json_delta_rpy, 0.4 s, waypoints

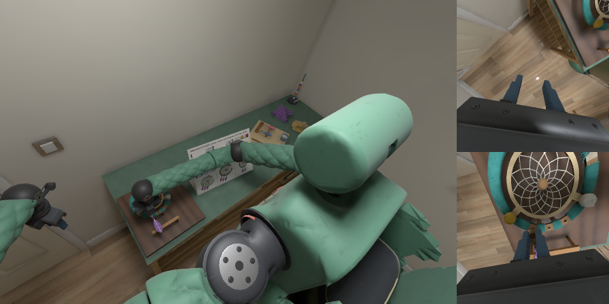R 523 293 126, 0 0 -100, 2 -100 0, 12. L 585 595 286, 0 0 -100, -75 -66 0, 42. Base. Camera 62 371 1130, 43 -49 -76, -61 -78 16

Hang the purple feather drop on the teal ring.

{"right": {"position": {"x": -1.0, "y": 0.5, "z": -4.3}, "grip": 0.00}, "left": {"position": {"x": 0.1, "y": 0.5, "z": -0.3}}}
